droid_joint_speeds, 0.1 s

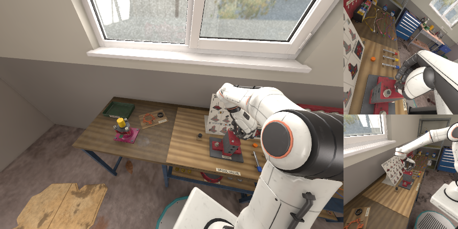R joints -27 22 98 -65 100 99, 563 98 216, 0 -5 -100, -2 -100 5, 9, tips 22 54 174, 33 82 176, 9 85 176, -14 58 91, -30 56 82. Torso joints 591. Base. Camera 7 204 807, 56 40 -73, 58 -82 0

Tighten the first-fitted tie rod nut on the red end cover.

[0.00, -0.01, 0.00, 0.00, -0.04, -0.05, 1.00, -0.006, -0.049, 0.020, 0.000, 0.027, 0.010, 0.008, 0.019, 0.012, 0.000, 0.000, -0.026, 0.005, 0.003, -0.026, 0.000, 0.000, 0.000, 0.00]
